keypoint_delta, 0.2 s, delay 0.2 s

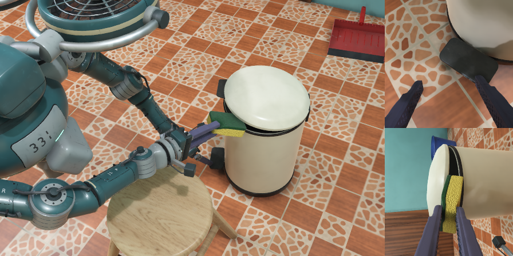R -1 786 645, 73 27 63, -24 96 -14, 20. L -44 1127 813, 39 87 30, 51 6 -86, 80. Camera 1183, -6 77 64, 100 7 0

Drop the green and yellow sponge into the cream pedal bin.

R500496502498508499500499499 L501504499500502498496499506
